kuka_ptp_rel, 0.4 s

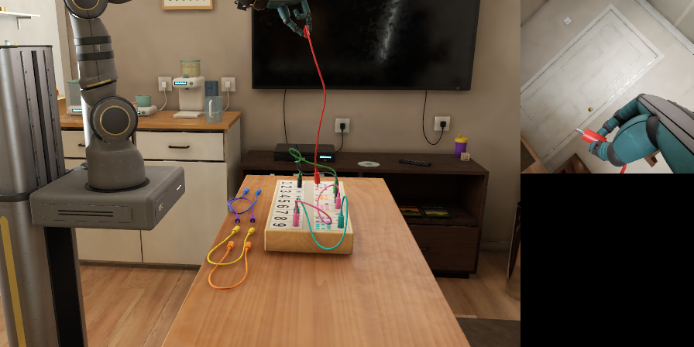R joints -29 -15 -6 103 -24 25 24, 496 157 496, 50 12 -86, 83 19 52, 2, tips 15 28 104, 15 48 105, 5 38 52. Torso joints 577. Base. Camera 516 -1069 465, -10 96 -26, 99 11 0

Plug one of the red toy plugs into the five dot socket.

PTP_REL {A1 0.01, A2 -1.90, A3 -0.07, A4 1.57, A5 0.11, A6 0.28, A7 -0.37}
GRIP(0.6)
